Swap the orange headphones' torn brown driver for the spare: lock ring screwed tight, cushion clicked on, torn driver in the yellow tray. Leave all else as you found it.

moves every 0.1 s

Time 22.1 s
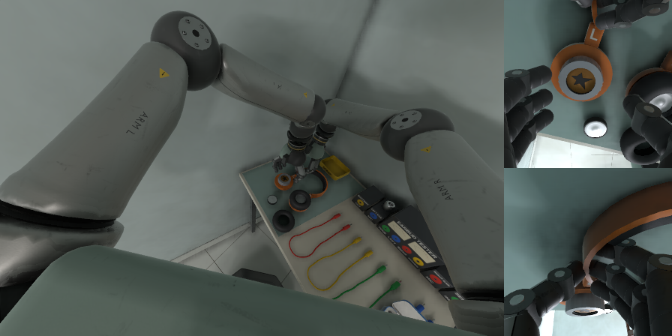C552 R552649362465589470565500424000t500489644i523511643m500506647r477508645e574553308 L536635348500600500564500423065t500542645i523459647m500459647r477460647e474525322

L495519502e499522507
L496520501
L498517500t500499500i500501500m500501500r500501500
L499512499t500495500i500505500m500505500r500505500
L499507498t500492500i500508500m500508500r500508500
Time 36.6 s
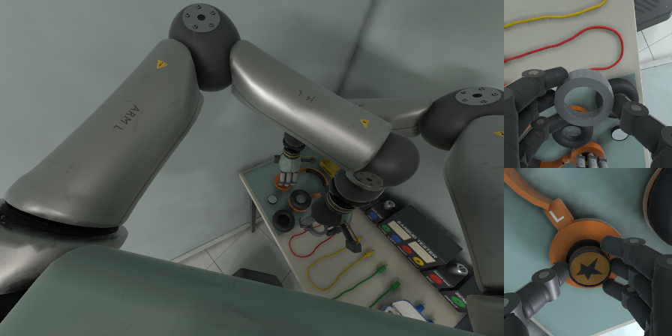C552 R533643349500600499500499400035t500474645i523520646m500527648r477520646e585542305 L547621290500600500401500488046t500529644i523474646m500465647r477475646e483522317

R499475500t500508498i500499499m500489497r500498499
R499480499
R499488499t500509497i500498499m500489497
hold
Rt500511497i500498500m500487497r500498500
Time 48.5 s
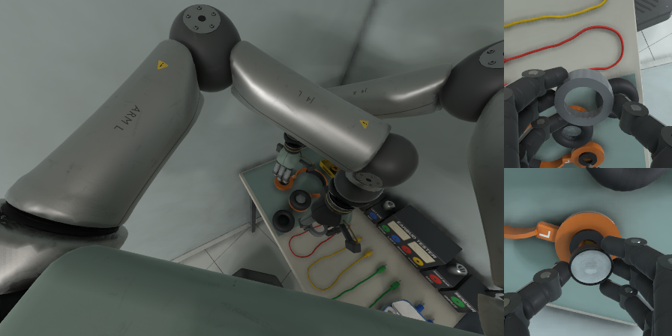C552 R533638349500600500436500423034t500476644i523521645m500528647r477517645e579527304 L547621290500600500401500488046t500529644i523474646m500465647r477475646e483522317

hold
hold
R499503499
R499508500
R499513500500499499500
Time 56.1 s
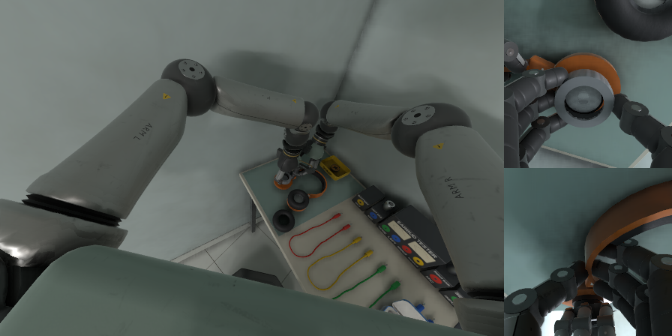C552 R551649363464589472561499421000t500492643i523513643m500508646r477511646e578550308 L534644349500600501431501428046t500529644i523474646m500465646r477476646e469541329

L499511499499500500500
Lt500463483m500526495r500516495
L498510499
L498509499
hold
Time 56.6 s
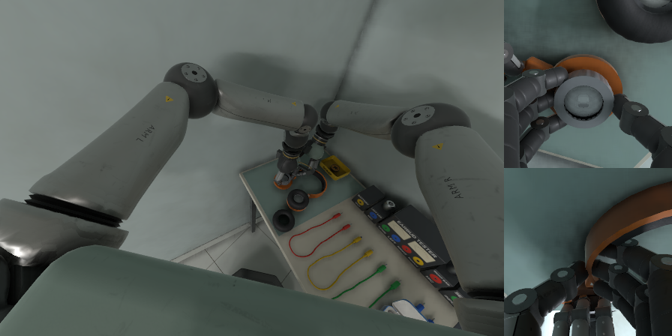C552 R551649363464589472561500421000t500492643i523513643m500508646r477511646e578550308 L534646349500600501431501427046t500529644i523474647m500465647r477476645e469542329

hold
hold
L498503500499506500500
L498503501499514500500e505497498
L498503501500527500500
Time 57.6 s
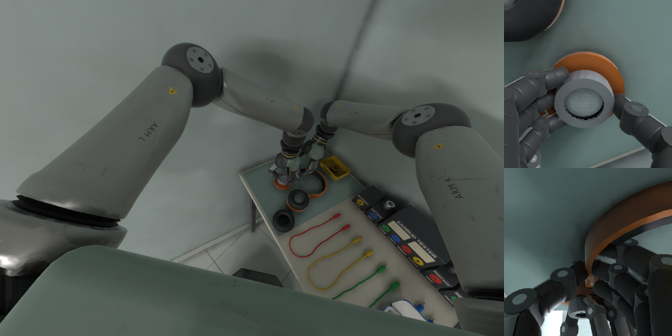C552 R551650363464589472561499421000t500492643i523513643m500508646r477511646e578550308 L533647350501600499402501518046t500529644i523475646m500465647r477475646e473534326

L500501501500557500500i500516496r500518494e504503499
L500501500500557500500e504507500
L500501500501557500500e506505499
L500501500501556500500e505504499
L500501499501556500500e504507500
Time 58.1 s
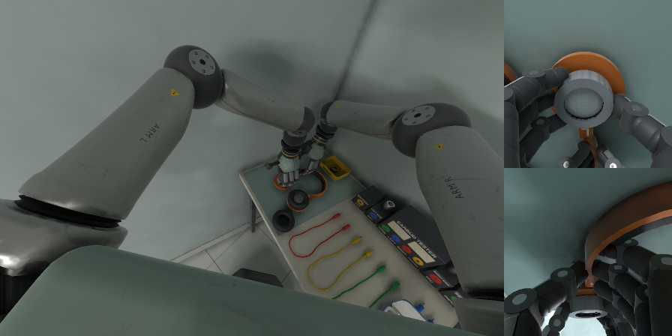C552 R551650363464589472561500421000t500492643i523513643m500508646r477511646e578550308 L534647351500600499477501597046t500529644i523474646m500465647r477475646e473535326

L500501499500556500500e502505500
L500501499500557500500e502505500
L500501499500557499500e502504500
L499501498500557499500e501502500
L499501498500556499500e501502500
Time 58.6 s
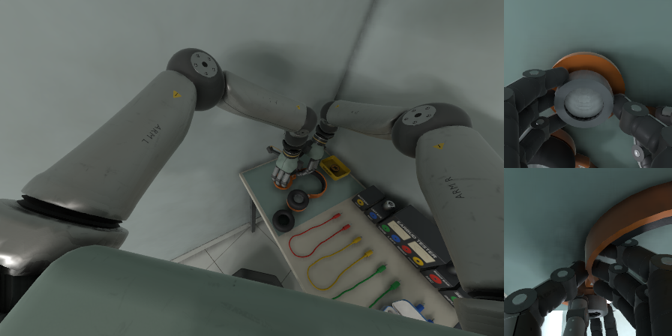C552 R551649363464589472561500421000t500492643i523513643m500508646r477511646e578550308 L535647351500600499573501568046t500529644i523474646m500465647r477475646e474536326

L499501498500557499500e502503500
L499501498500557499500e499503501
L498501499500556499500e499503501
L498501499499557499500t500472489i500512497m500520496r500515495e501502500
L498501499499557499500t500490497i500504499m500507499r500505498e500500500
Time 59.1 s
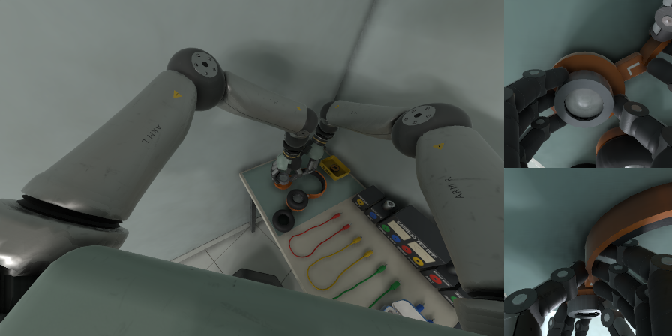C552 R551650363464589472561499421000t500492643i523513643m500508646r477511646e578550308 L535647350499600500595500470047t500529644i523474646m500465647r477475646e474536326

Rt500529481i500489495 L498501499499556499500t500501500i500500501m500500501r500499500e499503501
L498501499499552499500i500499500m500499500
L499500500499544499500r500499500
L499500500500527499500t500499500i500499500m500499500r500499500
L499500500500510500500t500502500i500497500m500497500r500497500
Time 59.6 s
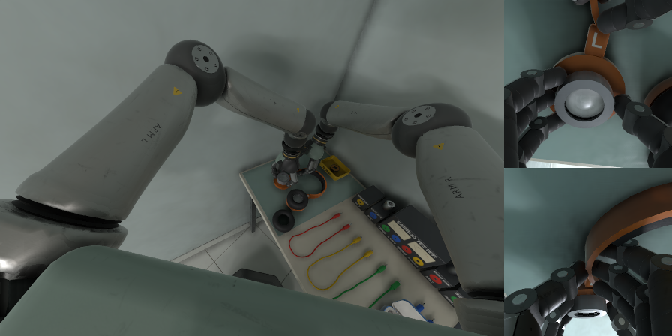C552 R551650363464589472561499421000t500492643i523513643m500508646r477511646e578550308 L534647350500600500551500414051t500532644i523472646m500463647r477473646e475533325

Lt500507500i500490500m500493500r500490500
Lt500510500i500488500m500490499r500485500
Li500491500m500491499r500489500
L499500499500497499500t500504501m500495500r500496501
L500499499500482500500m500501500
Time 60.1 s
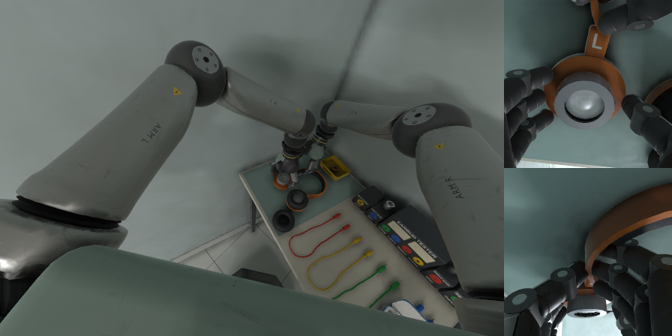C552 R551650362464589472561499421000t500492643i523513643m500508646r477511646e578550308 L534647350500600500552500414070t500541644i523461646m500453646r477460646e475533325

L500499500500464500500i500500501m500504500r500501500
L500500500500452500500m500505500
L499500499500447501500m500504500
L499499500500444501500m500504500
L500499500501444501500
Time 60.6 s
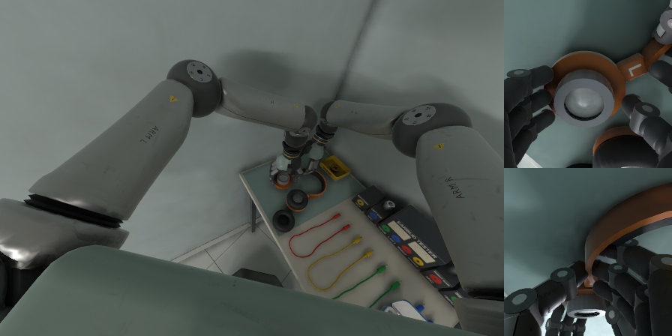C552 R551650362464589472561499421000t500492643i523513643m500508646r477511646e578550308 L535647350500600499599500484065t500541645i523461647m500459646r477461646e472541327

L499500500501444501500
L499500500501445501500e498512502
L499500500501445500500m500501500
L499499500500444500500e497510502
L498499499500444501500e500507501
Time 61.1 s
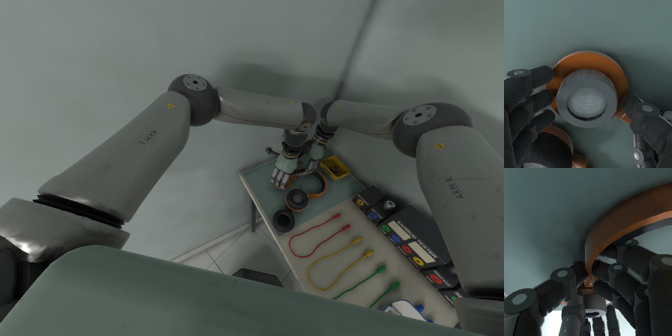C552 R551650362464589472561499421000t500492643i523513643m500508646r477511646e578550308 L534647351500600499553500585063t500541645i523461647m500460646r477461646e469548329

L498499499501444501500e501502500
L498500499501444501500e501502500
L499499499500445501500e502499500
L499499499500445500500e500503500
L499499499501444501500e501502501
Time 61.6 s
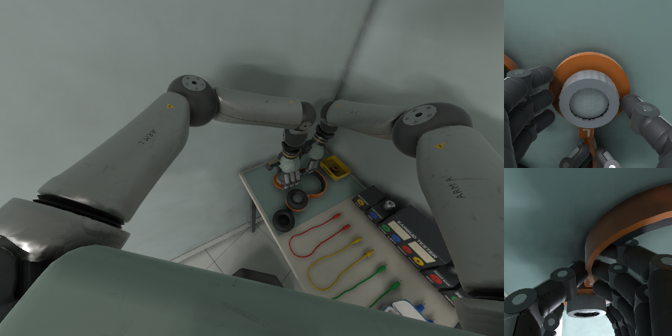C552 R551650362464589472561500421000t500492643i523513643m500508646r477511646e578550308 L534647351500600500453500588063t500541645i523461647m500461646r477461646e468548329

Rt500528482i500488494 L498500499500444501500e502498500
L499499498500444500500e500500500
L499499498501444501500e500501501
L499499498501444501500e502498500
L499499498500444501500e503498499
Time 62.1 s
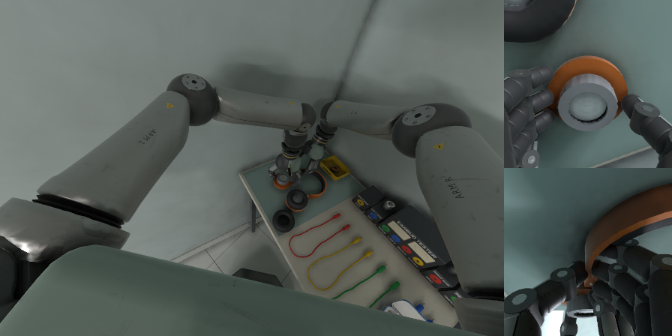C552 R551650362464589472561499421000t500492643i523513643m500508646r477511646e578551308 L534647350500600500400500503062t500541645i523461647m500461646r477461646e468548329

L499499499500445500500t500498499i500502499m500502500r500502500e500501500
L500499499501448500500t500495499i500505499m500505500r500505500e500503500
L500499499501455501500t500492500i500508500m500508500r500508500e502502500
L499500498500474501500t500490500i500510500m500510500r500511500
L499499499500491500500t500489500i500511500m500500501r500512500
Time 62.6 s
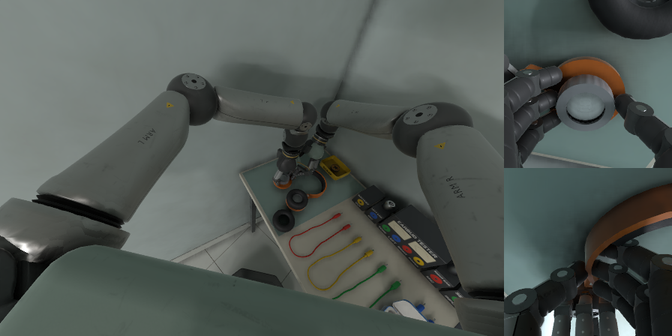C552 R551649362464589472561500421000t500492643i523513643m500508646r477510646e578550308 L534646350500600500424500435050t500533645i523470647m500465647r477470646e468547329

Lt500498500i500501500m500502500r500501500
Lt500485496i500505498m500511498r500505498
L499500500500504500500t500471489i500511496m500519495r500513496
Rm500476488 L499500500500519500500t500464484i500516495m500524494r500519494
L499499500500537499500t500466485i500512497
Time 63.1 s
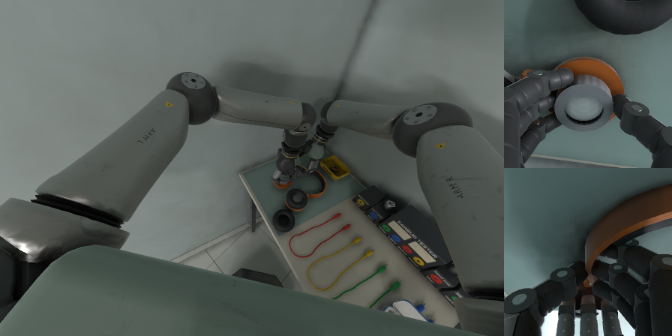C552 R551649363464589472561500420000t500492643i523513643m500508646r477510645e578550308 L533646350500600500413500451046t500529644i523479644m500465646r477471646e468547329

L499499500499549499500t500464484i500512497m500528493r500522494e504486498
L499499501499554499500
L499498501500557500500
L500498501500557500500m500527493e510483494
L501498501500556499500
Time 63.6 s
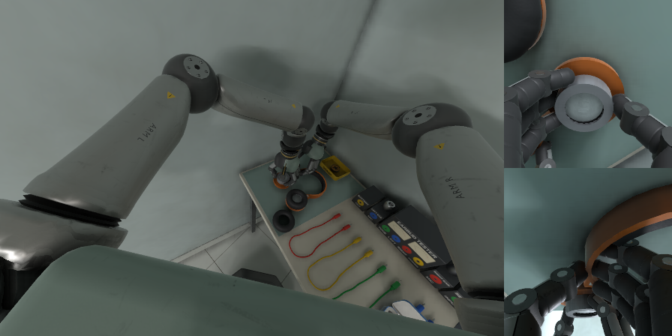C552 R551649363464589472561499420000t500492643i523513643m500508646r477510645e578550308 L533647350500600500413500550046t500529644i523479645m500466647r477471646e471539327

L502498501500557499500
L502498501500557499500
L502498500499557500500e509494495
L503498499499557500500e505501498
L503498499500557499500e502504500
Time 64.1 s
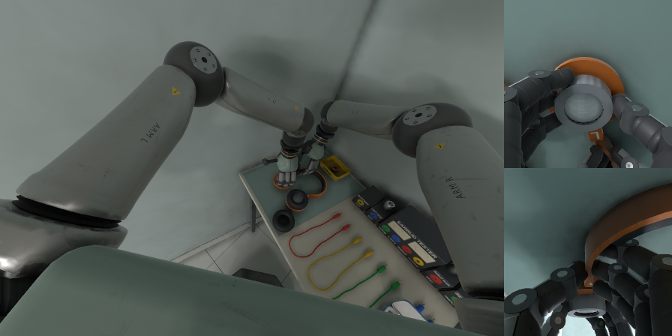C552 R551649362464589472561499421000t500492643i523513643m500508646r477511646e578550308 L533647351499600500502500600046t500529644i523479645m500466647r477471646e474534325

L503498499499557499500e502504500
L502498498499557499500e502503500
L502498498499557499500e501502500
L502498497499557499500e502503500
Rt500528483i500487494m500476486 L501498497499557499500e502503500
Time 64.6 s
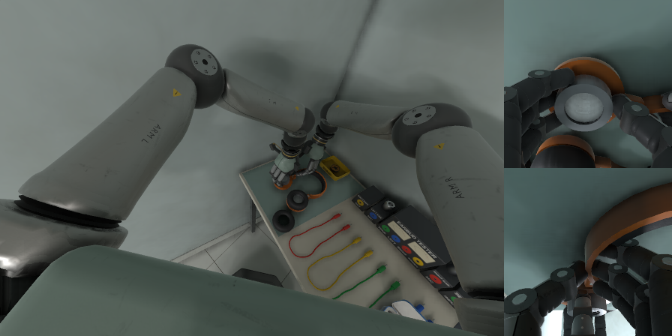C552 R551650362464589471561499421000t500492643i523513643m500508646r477511646e578550308 L534647351500600500589500546046t500529644i523479645m500466647r477471646e474535325

L500498497500557500500e501503500
L499498496500557500500e501502500
L499498496499556500500e500501500
L498498497499552500500e499504501
L498498497499546499500e498505502
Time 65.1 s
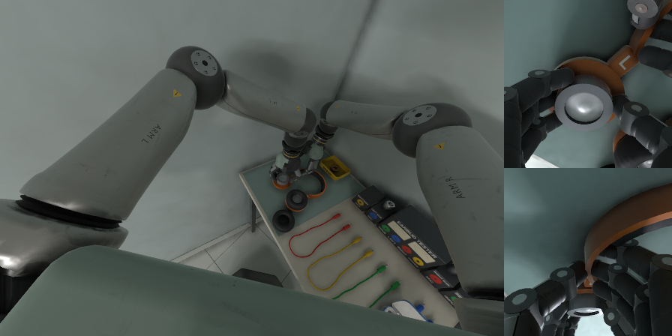C552 R551649362463589471561500421000t500492644i523513643m500508646r477510646e578550308 L534647351500600500586500449046t500529644i523479645m500465647r477471646e474535325

L498498497499535499500
L498499497499524500500e500501500
L498499497499518500500e499504501
Rm500476487r500483492 L499498497499515500500
L499498497499509500500
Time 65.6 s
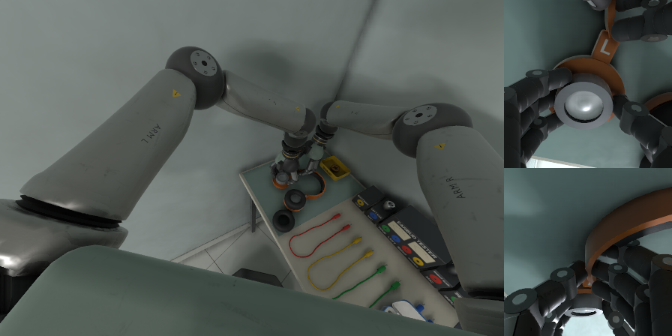C552 R551650362464589472561499420000t500492644i523514643m500508646r477509645e578550308 L534647351500600500560501420046t500529644i523477645m500465647r477473646e474535325

Li500515495m500528492
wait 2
Lt500481494i500508498m500515497r500510497
Lt500500499i500501500m500501500r500501500
Lt500501500i500499500m500499500r500499500
hold
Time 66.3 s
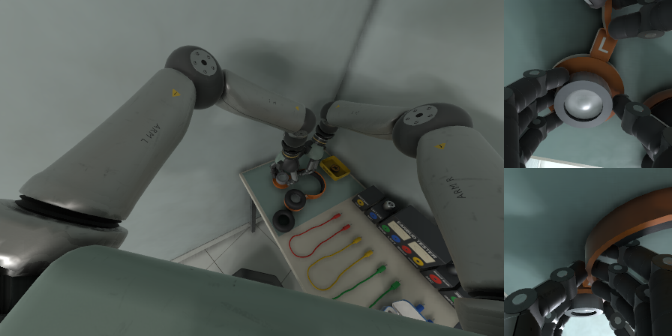C552 R551650362464589472560499420000t500492644i523514643m500508646r477509645e578550308 L534647350500600500559500419051t500531644i523474646m500463647r477471647e474535325

Lt500501500m500500499r500499500
Li500500499m500500499
Lt500505500i500496500m500496500r500495500
Lt500509500i500487500m500492500r500489499
Lt500508501i500485501r500488499
Li500489501m500497500r500494500
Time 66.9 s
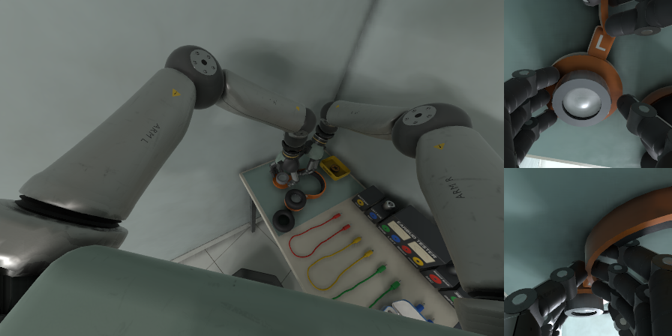C552 R551650362464589472561500421000t500492644i523514643m500508646r477509645e578550308 L534647350500600499559500419064t500538644i523463646m500456647r477461646e474535326

L499495500i500497500m500501500r500499500
L499489499t500502500i500501500m500503500r500502500
L499482496500499499500m500504500
L498479491500498500500t500503500i500499500m500501500r500499500
L497482480500497500500t500506500i500495500m500496500r500494500
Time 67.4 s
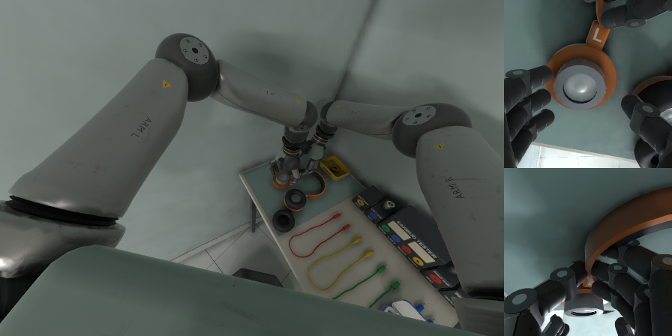C552 R551650362464589472561500421000t500492644i523514643m500508646r477509645e578550308 L534640348500600500560500420065t500541645i523460646m500458647r477461646e472530325

L497489468500495500500t500509500i500491500m500492500r500491500
L496495459500493500500t500511500i500489500m500489500r500489500
Rt500528483i500485493r500484493 L495499452500492500500t500512500i500489500m500489500r500489500
L495501450500492500500t500510500i500492500r500492500
L495501450500492501500m500497500
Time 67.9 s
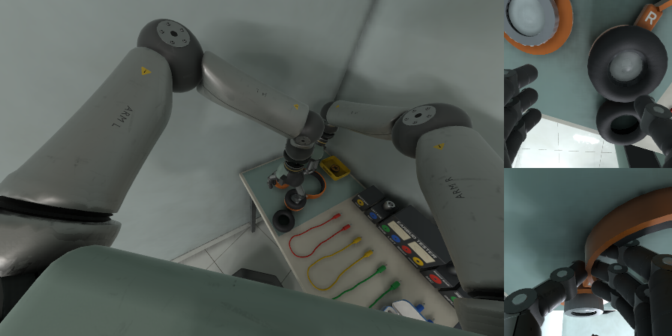C552 R551650363464589472561500421000t500492644i523514643m500508646r477509645e578550308 L532638326501600500570500428092t500554645i523446647m500445647r477446647e467527326

L495501454500492501500
L495501458500493500500r500499500
L497501468499495500500
L498500479499496500500
L499500490
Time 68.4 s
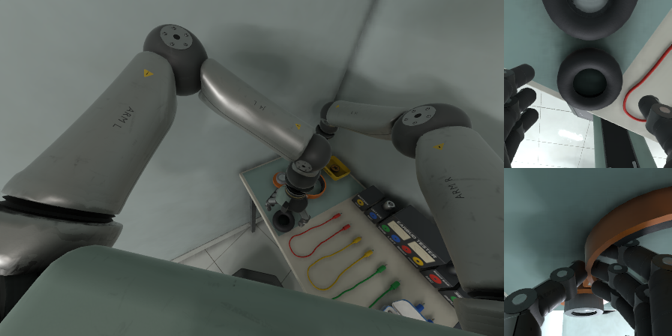C552 R551650363464589472561500420000t500492644i523514643m500508646r477509645e578550308 L530638308500600500577500436095t500557645i523445647m500444647r477445647e468529326

hold
hold
hold
hold
L499505499
L499511499
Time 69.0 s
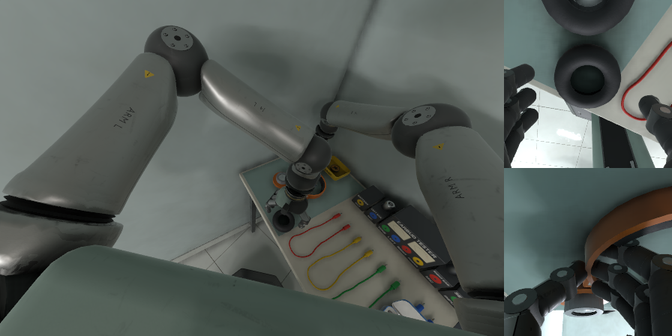C552 R551650363464589472561500420000t500492644i523514643m500508646r477509645e578550308 L530639306500600499578499437096t500558645i523445647m500444647r477444647e469529326

L499517499
L499520499501501500500
L499520499
L499516499t500498500i500502500m500501500r500502500
L499511499t500494500i500505500m500505500r500505500
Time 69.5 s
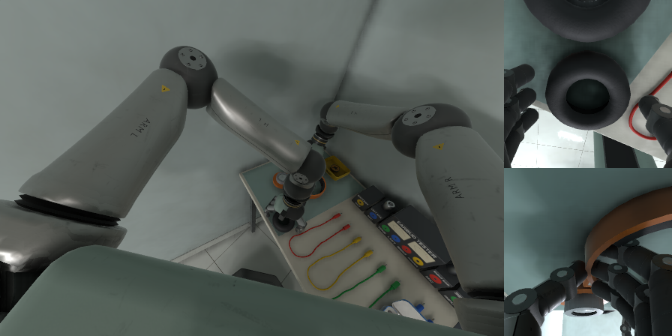C552 R551650363464589472561500421000t500492644i523514643m500508646r477509645e578550308 L529649306500600500577500436095t500557645i523445647m500444647r477445647e471536327

L499507500t500491500i500508500m500508500r500508500
L500503500t500489500i500510500m500510500r500510500
Li500511500m500511500r500511500
Lt500494500i500505500m500510500r500505500
Lt500507500i500505500m500499500r500505500
